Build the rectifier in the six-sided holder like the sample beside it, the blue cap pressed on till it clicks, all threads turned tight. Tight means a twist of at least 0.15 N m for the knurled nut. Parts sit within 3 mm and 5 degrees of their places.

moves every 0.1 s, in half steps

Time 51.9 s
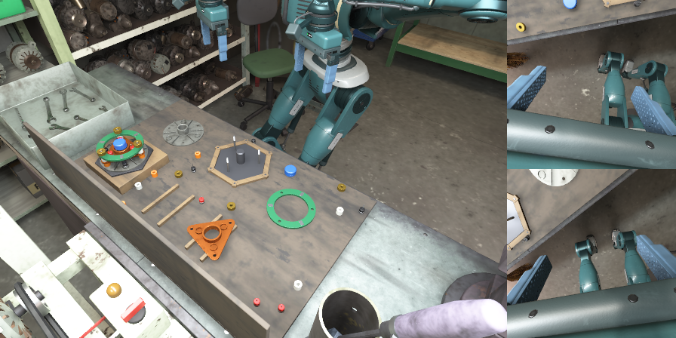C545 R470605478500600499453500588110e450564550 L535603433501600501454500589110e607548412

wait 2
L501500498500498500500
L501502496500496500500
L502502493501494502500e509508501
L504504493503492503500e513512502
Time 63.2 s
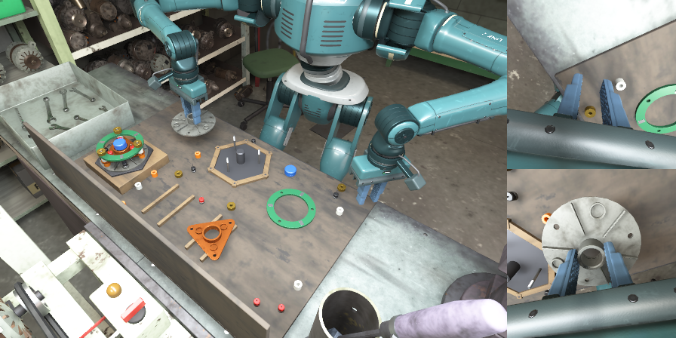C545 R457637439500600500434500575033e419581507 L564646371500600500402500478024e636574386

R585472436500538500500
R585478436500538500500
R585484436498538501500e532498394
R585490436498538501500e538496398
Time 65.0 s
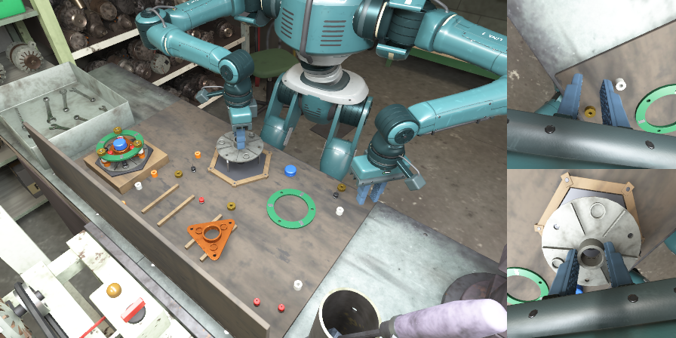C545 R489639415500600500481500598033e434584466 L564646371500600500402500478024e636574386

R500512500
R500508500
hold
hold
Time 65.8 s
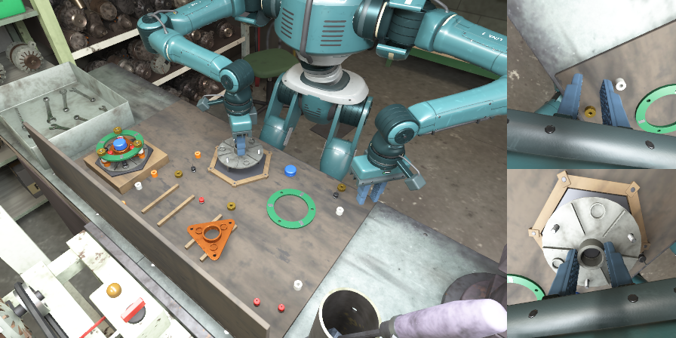C545 R489646415500600500481500598033e434587466 L564646371500600500402500478024e636574386

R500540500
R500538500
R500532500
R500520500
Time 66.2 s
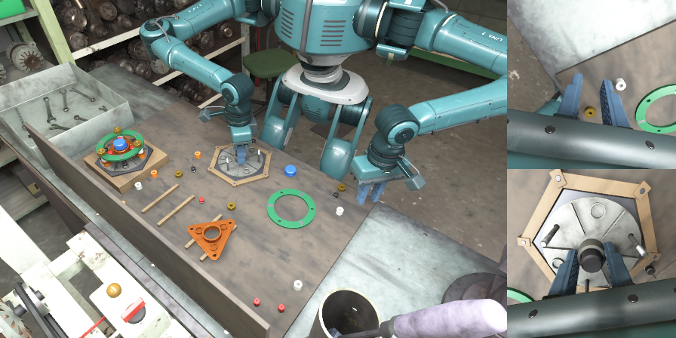C545 R489653415500600500481500598033e435591467 L564646371500600500402500478024e636574386

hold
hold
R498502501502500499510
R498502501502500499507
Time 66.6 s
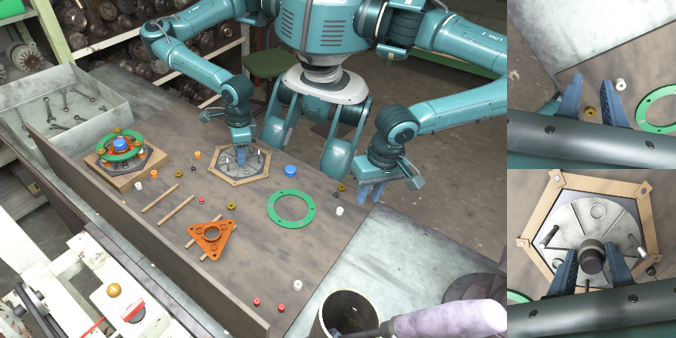C545 R489654415500600500481500598040e435591467 L564646371500600500402500478024e636574386

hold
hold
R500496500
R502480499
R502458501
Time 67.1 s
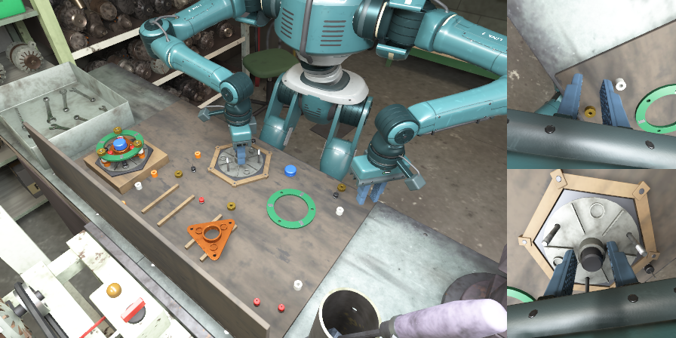C545 R489651415500600501481500598040e434590467 L564646371500600500402500478024e636574386

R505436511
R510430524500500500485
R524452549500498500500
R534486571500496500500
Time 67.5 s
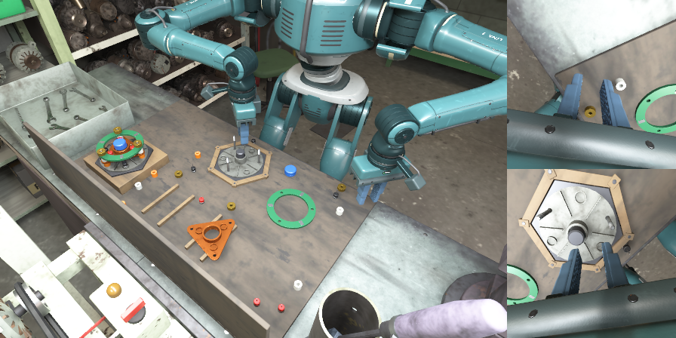C545 R492639423500600500480500598025e433585468 L564646371500600500402500478024e636574386

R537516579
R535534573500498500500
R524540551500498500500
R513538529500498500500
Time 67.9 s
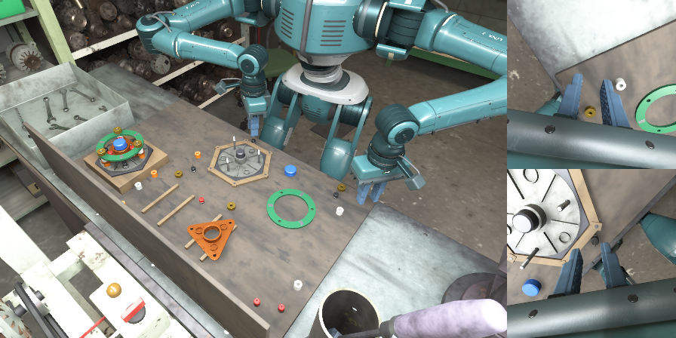C545 R498646436500600500478500598025e432589471 L564646371500600500402500478024e636574386

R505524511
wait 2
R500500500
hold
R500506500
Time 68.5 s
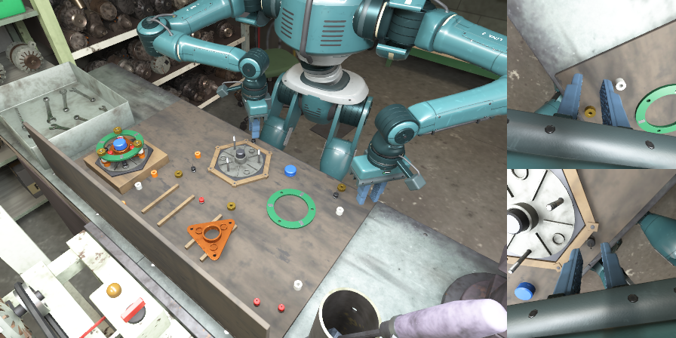C545 R499648437500600500478500597025e432591471 L564646371500600500402500478024e636574386

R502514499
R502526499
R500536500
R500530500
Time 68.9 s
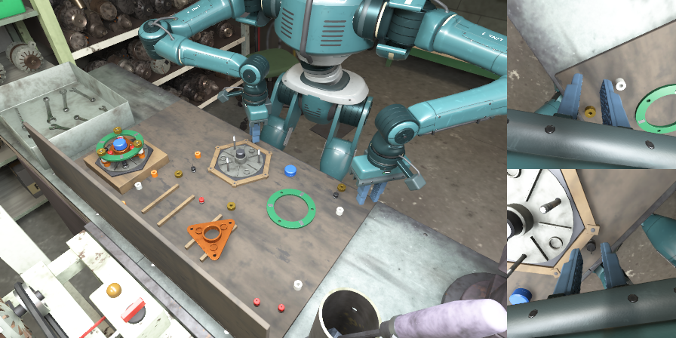C545 R499653436500600500478500597025e432594471 L564646371500600500402500478024e636574386

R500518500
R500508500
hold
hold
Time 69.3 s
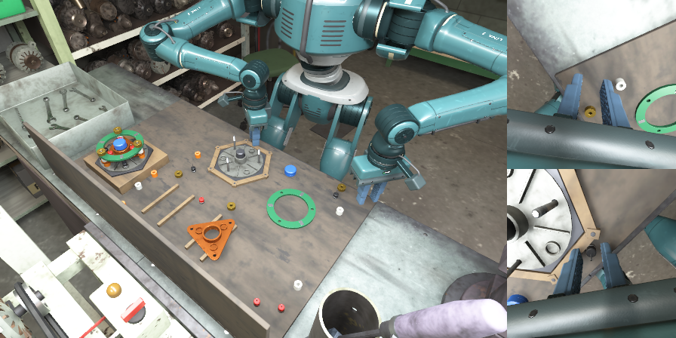C545 R499656436500600500478500597025e432595472 L564646371500600500402500478024e636574386

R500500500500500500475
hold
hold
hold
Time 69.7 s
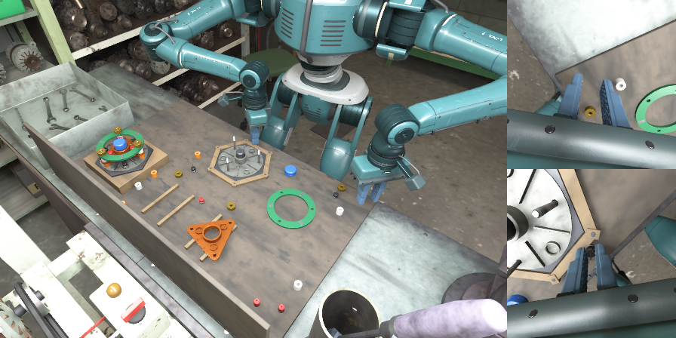C545 R499656436500600500478500597011e432595472 L564646371500600500402500478024e636574386

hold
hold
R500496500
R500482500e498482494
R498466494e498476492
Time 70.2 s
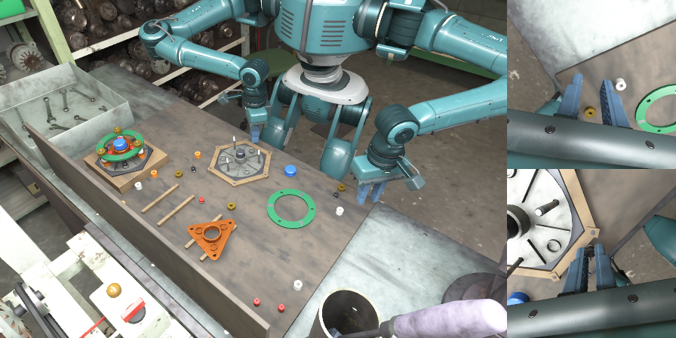C545 R499653436500600500478500597010e432593471 L564646371500600500402500478024e636574386

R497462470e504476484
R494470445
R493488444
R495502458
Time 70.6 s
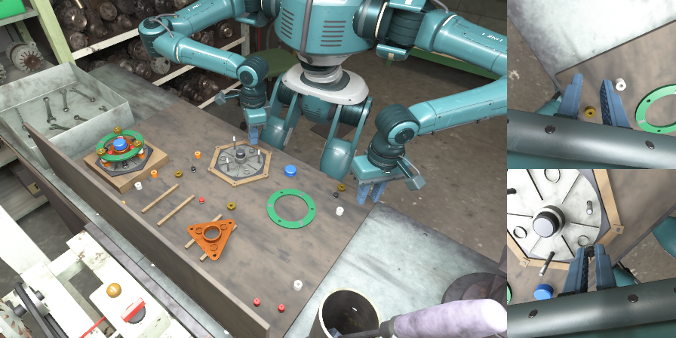C545 R498649427500600500478500597010e434590467 L564646371500600500402500478024e636574386

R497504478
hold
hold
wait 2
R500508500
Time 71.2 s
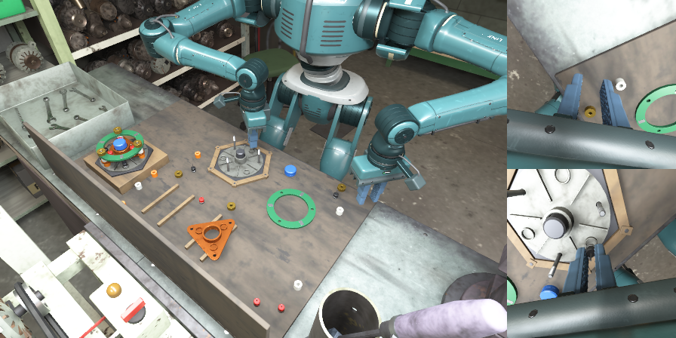C545 R498649425500600500478500597010e435590466 L564646371500600500402500478024e636574386

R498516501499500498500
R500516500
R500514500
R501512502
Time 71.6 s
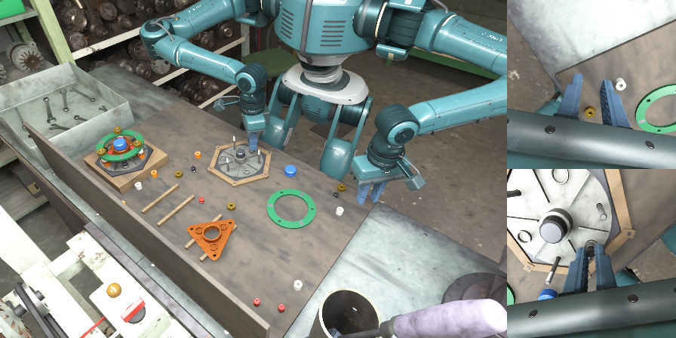C545 R498652425501600499478501597010e435591467 L564646371500600500402500478024e636574386

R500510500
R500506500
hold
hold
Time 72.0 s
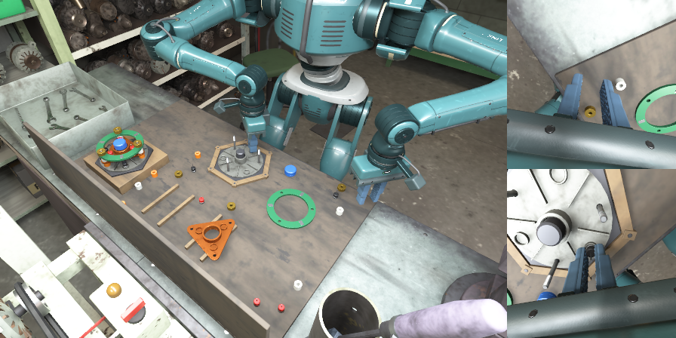C545 R498653425501600499478501597010e435592467 L564646371500600500402500478024e636574386

R500502500500500500510 L494492506500506500500
R500502500500500500508 L483484514500516500500
L468484526500526500500
R500496500e500500500 L459492536500532500500e464490480
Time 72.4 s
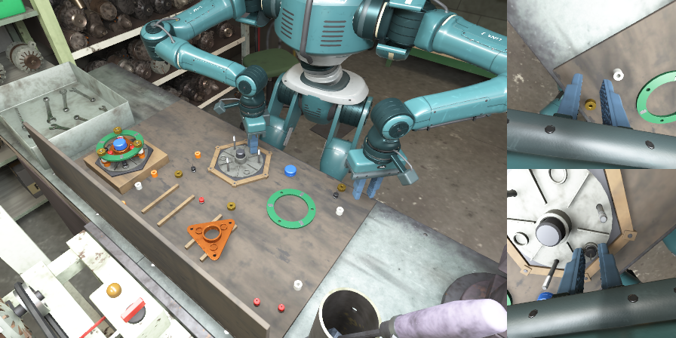C545 R498654425501600499478501597018e435592467 L561643374500600500401500488024e634573385

R500474500e496486499 L454500539500534500500e458490478
R495448497500506500503 L453506537500534500500
R474430489500518500500 L466512531500528500500
R449430482500530500500 L479516519500520500500
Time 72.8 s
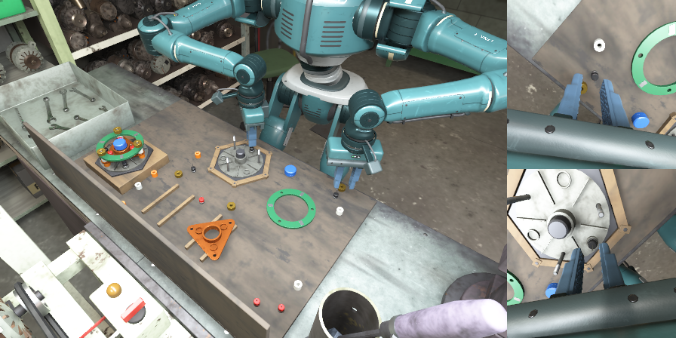C545 R496644424501600499483501599021e433587468 L552644382500600500401500512024e625572380

R421452474500536500500 L490512509
R405478469500538500500 L495504504
R397500465500538500500 L498500501500500500500
R397510465501538502500
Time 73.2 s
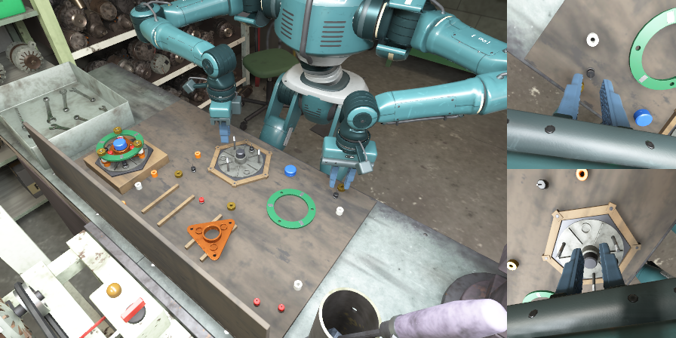C545 R477638418501600499510501599021e428583476 L550646383500600500401500516024e623573380

R397518465501538502500
R397520465501536502500
R397522465500536500500
R397522465500538500500
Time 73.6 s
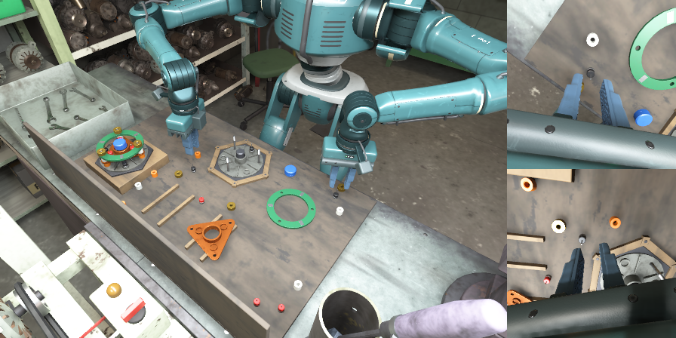C545 R455642410500600500537500593021e426585480 L550646383500600500401500516024e623573380

R399524464501538502500
R404524467501536502500
R423524474499530502500
R444522482498522501500
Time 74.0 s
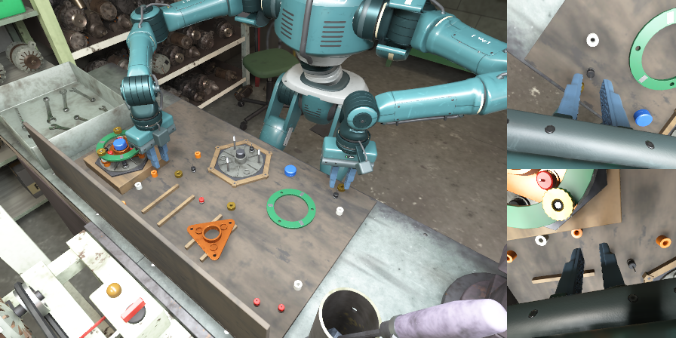C545 R435647403500600500560500580021e427586478 L550646383500600500401500516024e623573380

R472514490
R492504494500504500500
hold
hold
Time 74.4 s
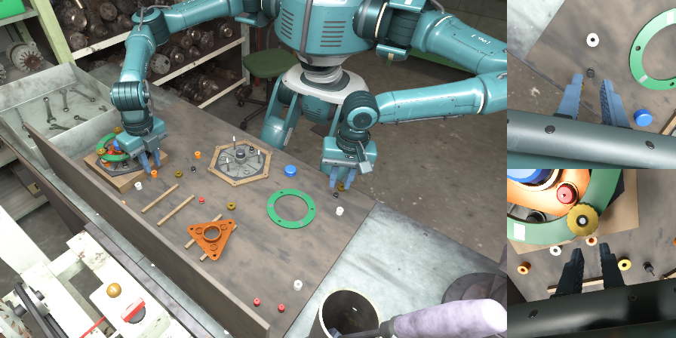C545 R431649402500600500564500577021e428587477 L550646383500600500401500516024e623573380

R501506502
R501512502
R501526502
R500536500
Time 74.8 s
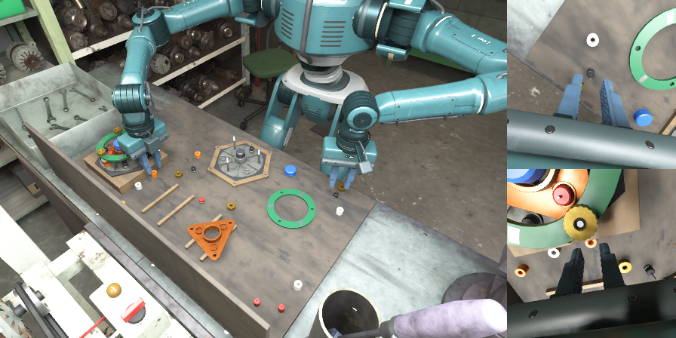C545 R432651402500600500564500577021e428588477 L550646383500600500401500516024e623573380

R500532500
R500518500
R500506500
hold
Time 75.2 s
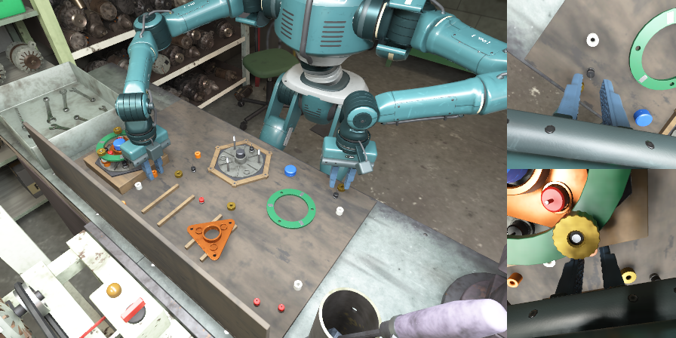C545 R432656402500600500564500577021e428590476 L550646383500600500401500516024e623573380

R500500500500500500478
hold
hold
hold
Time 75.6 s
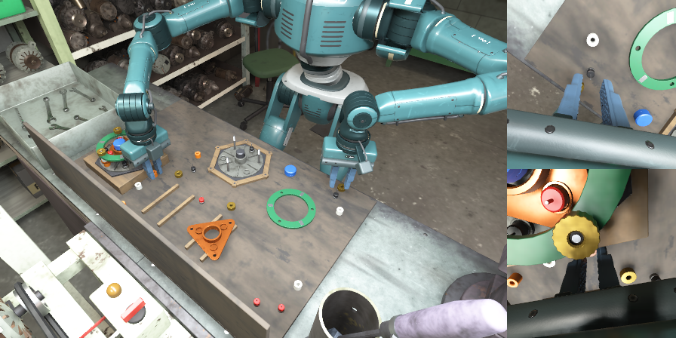C545 R432656402500600500564500577015e428590476 L550646383500600500401500516024e623573380

R500496500
R500472500
R504446499
R521430502
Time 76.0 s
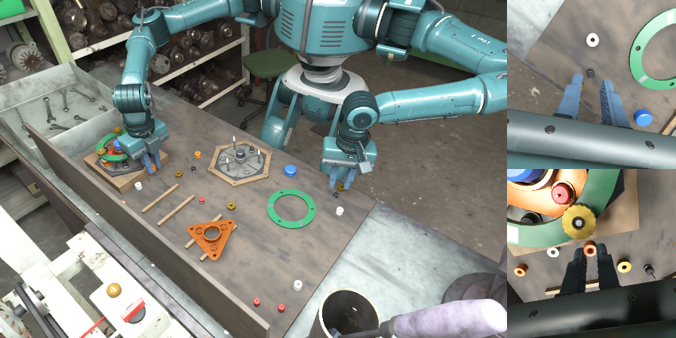C545 R432648402500600500564500577015e428588477 L550646383500600500401500516024e623573380

R542428506
R574446511
R600468513
R614486515e506490486
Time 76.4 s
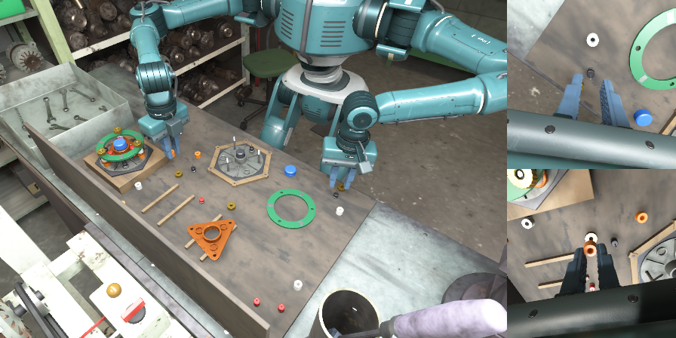C545 R449638404500600500564500577015e427584477 L550646383500600500401500516024e623573380

R614490515e510492478
R614494515e515498473
R614496515e519504467
R615496515e527508458
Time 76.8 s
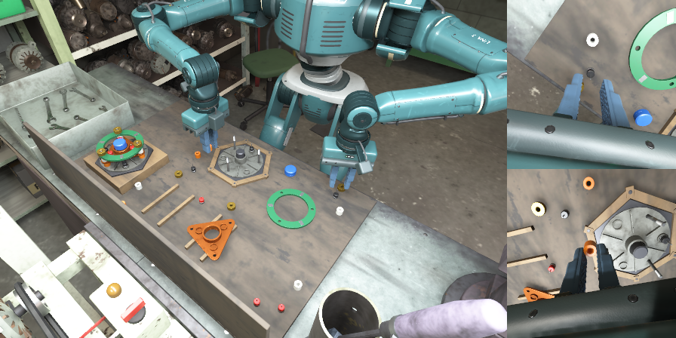C545 R473637408500600500564500577015e430583471 L550646383500600500401500516024e623573380

R615498515e530508455
R614500515
R609504515
R590510512499500498500
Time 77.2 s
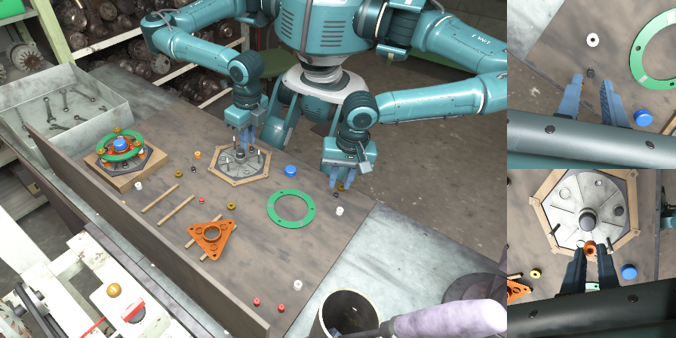C545 R497637411500600500564500577015e438584461 L550646383500600500401500516024e623573380

R566514509
R535510504
hold
R500500500
hold
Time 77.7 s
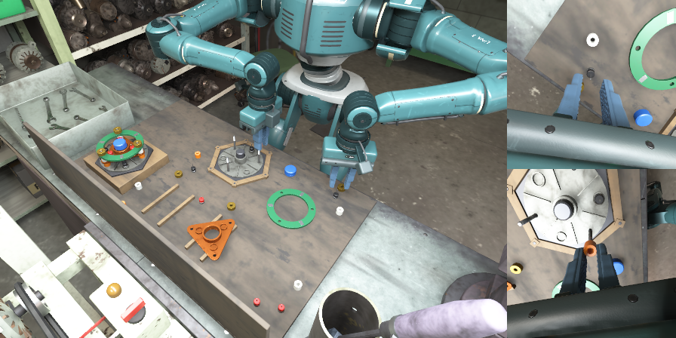C545 R503639412501600500564500577015e442586457 L550646383500600500401500516024e623573380

hold
hold
R498504501
R498508501
R501514502
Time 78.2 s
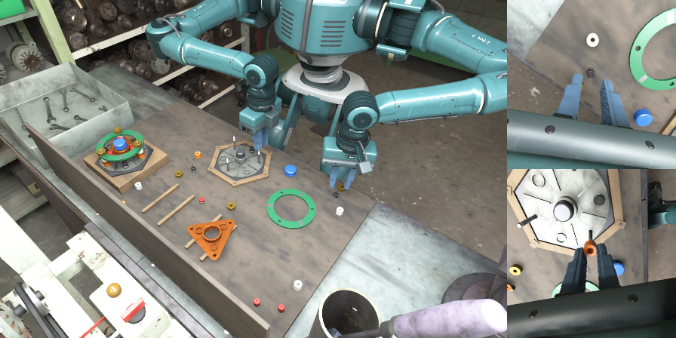C545 R503640412501600500564500577015e442586457 L550646383500600500401500516024e623573380

R500518500
R500530500
R500544500
R500550500
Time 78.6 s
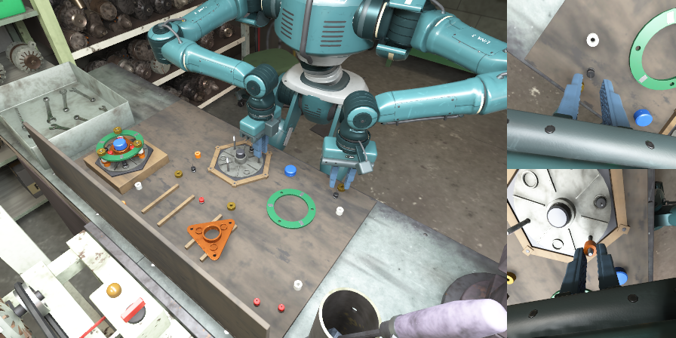C545 R503648412501600500564499577015e442590457 L550646383500600500401500516024e623573380

R500546500
R500532500
R500520500
R500508500
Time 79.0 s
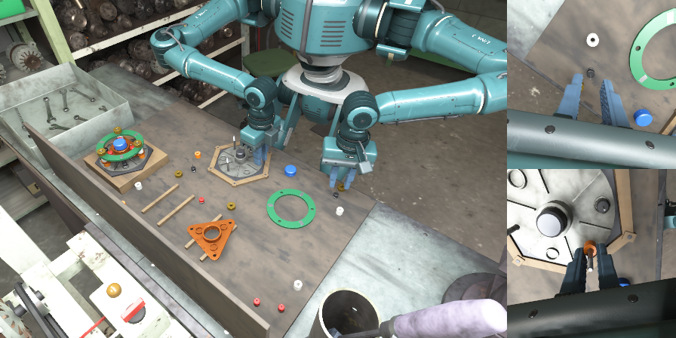C545 R503653412501600500564500577015e443593458 L550646383500600500401500516024e623573380

hold
hold
R500502500500500500510 L501510504
R500502500500500500507 L502520508
L502528506
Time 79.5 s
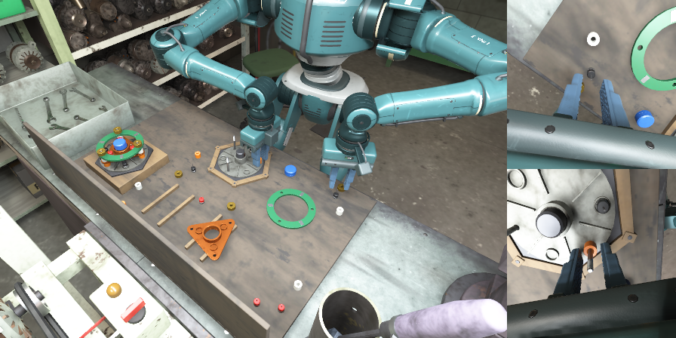C545 R503654412501600500564500577024e443593458 L550648384500600500401500516024e623574380

R500496500 L501530502
R500474500 L500532500
R498448499500498500500 L500532500
R488428495503490503500 L500524500
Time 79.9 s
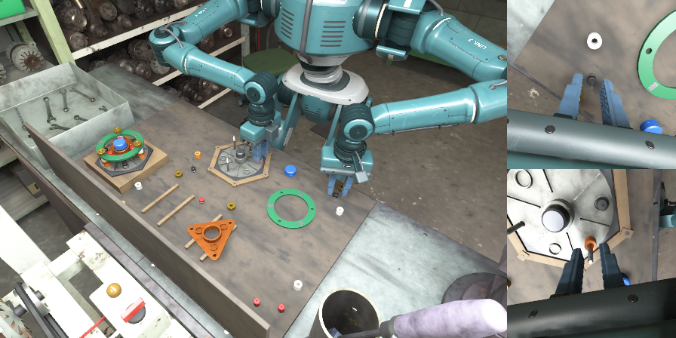C545 R503648412501600500563500577022e442591458 L550654384500600500401500516024e622576379

R474426489506482505506 L500514500500500500476
R445446479504472507500 L500506500
R420470472505466509500
R408490468505464511500
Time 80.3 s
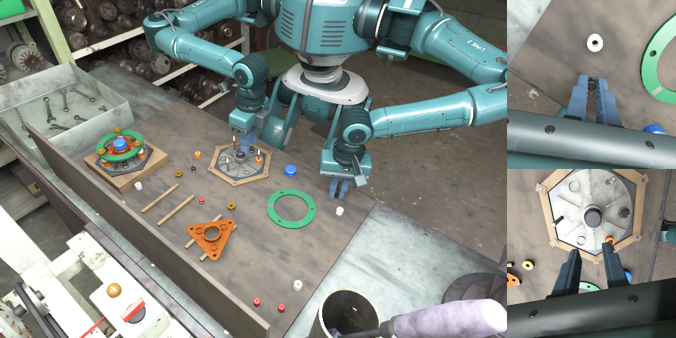C545 R493637408496600503548500588028e440583458 L550656384500600500401500516011e622577379

R407500464505462511500
R407506464505462509500
R405508462503462510500 L498498501
R407510464502462512500 L490484503
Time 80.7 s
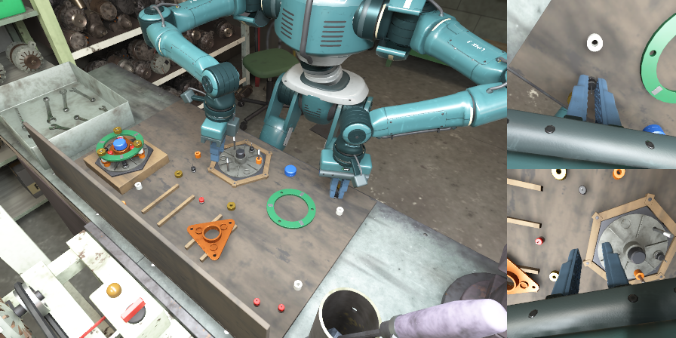C545 R473638400488599504523499597028e437580461 L550656384500600500401500516010e622577379

R409512463502462512500 L477468507
R407514464501464510500 L449468518
R407514462499464511500 L421478529e422492478
R407514462497462511500 L406484535e401492478
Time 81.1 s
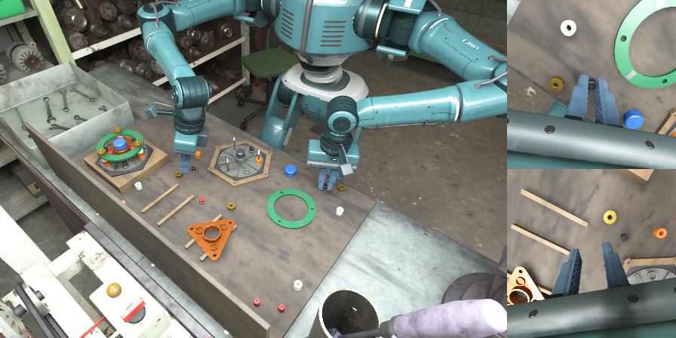C545 R453640392479598500496499600028e436579462 L540651388500600500401500516010e612575376

R409516461497462511500 L404486536e399496483
R409516461497462511500 L404488536501502502500e399500491
R410516461497462511500 L404492534e401500499
R411516463497462511500 L404492534501500502500
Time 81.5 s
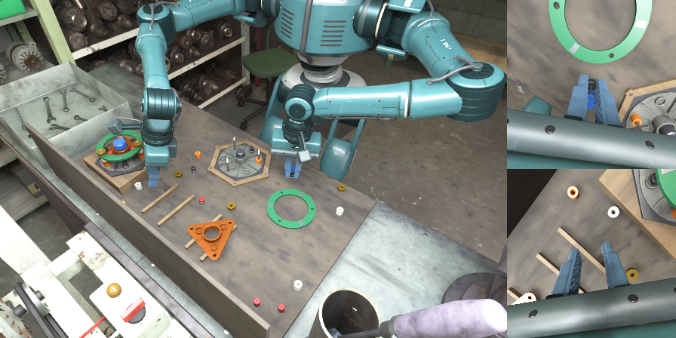C545 R434644384473596491469500595028e436580462 L520648395500600500401500517010e590575374

R415516463495464510500 L406492535
R432518469494470508500 L406496535
R451516475495476506500 L409498532
R475510487 L429506526
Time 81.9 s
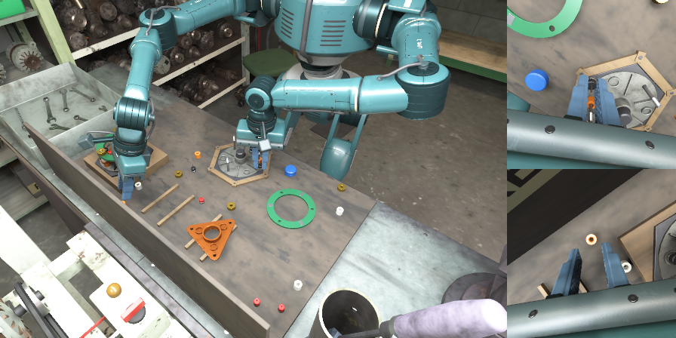C545 R419647377470594482449500586028e437583461 L500647402500600500401500516010e570576378

R493504496499496502500 L451510517
L474508510
R502500499
L500502500
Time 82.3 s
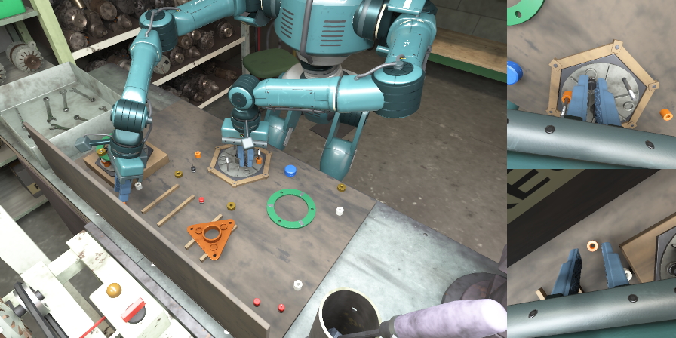C545 R418648377469593481447500585028e437583461 L493649405500600500401500516010e563578380

hold
hold
hold
L502508499
L502518499501500498500
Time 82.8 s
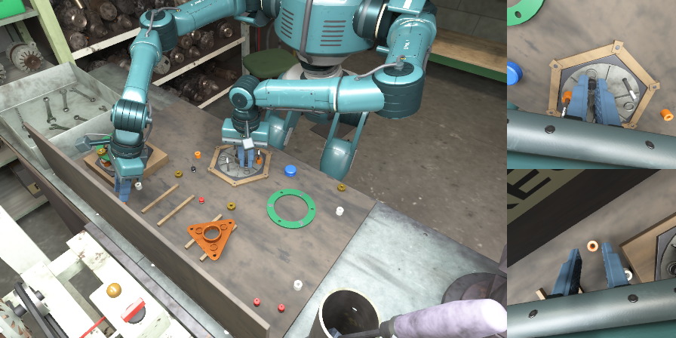C545 R418648377469593481447500585028e437583461 L494649404499600500401500517011e563578380

L502520499
L500514500
L500508500
L500506500
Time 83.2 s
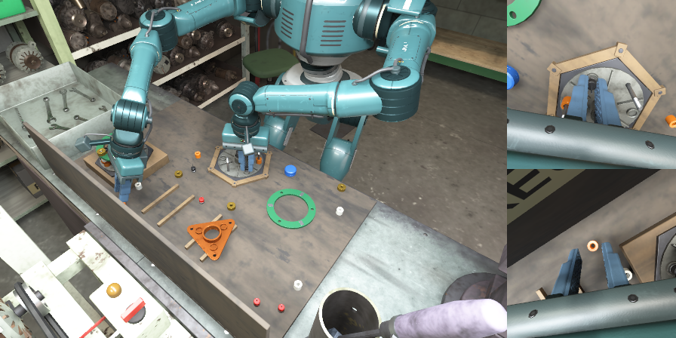C545 R418648377469593481447500585028e437583461 L494653404501600501401500516011e563580381

L500508500
L500510500
L500510500
R500500500 L500504500
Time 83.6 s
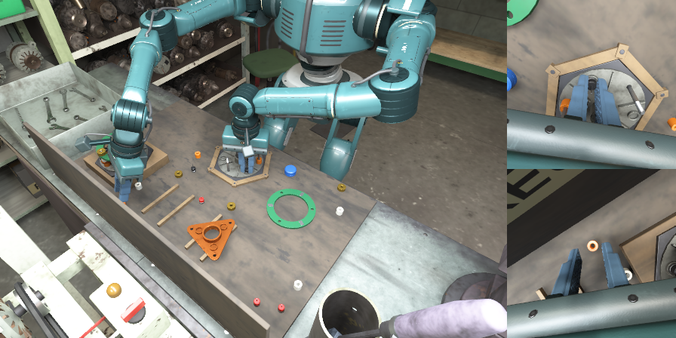C545 R418648377469593481447500585028e437583461 L494654404501600501401500516011e563581381

hold
hold
R498508499 L500502500500500500510
R495516497 L500502500500500500508
R491528497
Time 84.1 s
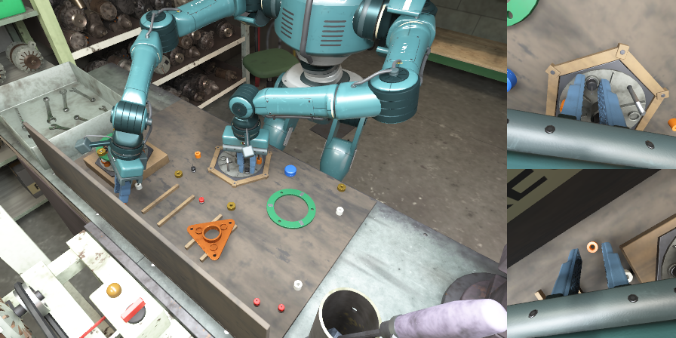C545 R417649377469593481447500585028e438584461 L494654404501600501401501516019e563581381

R488534493 L500496500
R492530494 L500476500
R494518495500500500472 L500454494500502500536
L503448461500512500500
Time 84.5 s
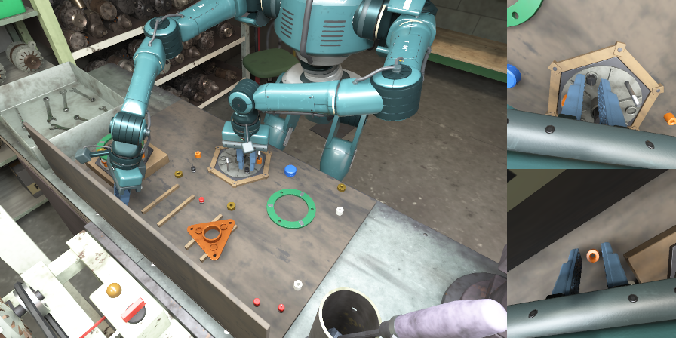C545 R415655375469593481447500585022e440587459 L494650404501600501401500517019e563578380

L507456422500522500500
L509468401500526500500
L510474396500528500500
L510478396500528500500
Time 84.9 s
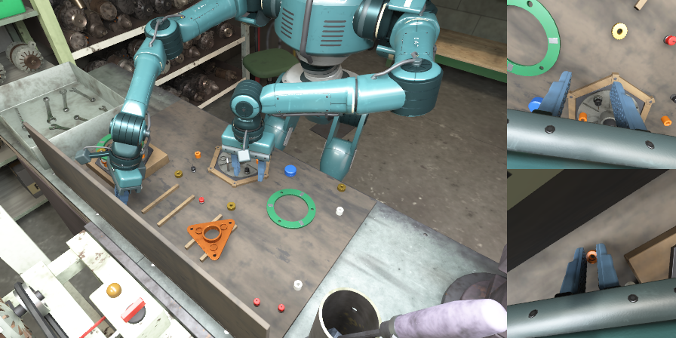C545 R415655375469593481447500585014e440587459 L495642386500600501406500534054e569575378

R501498502 L509480395498528501500
R510484505 L509484395498528501500
R522468510 L509488399498526501500
R550464520500498500500 L506498419500522500500
